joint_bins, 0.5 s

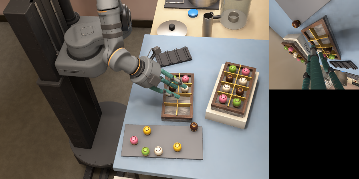R joints -25 99 19 128 42 60 -62, 468 -152 942, 64 19 -75, -72 -21 -67, 37. Torso joints 703. Base. Camera 571 -888 1947, -21 57 -80, 97 19 -12

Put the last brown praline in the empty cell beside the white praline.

147 97 155 85 158 107 167 74 128 128 128 128
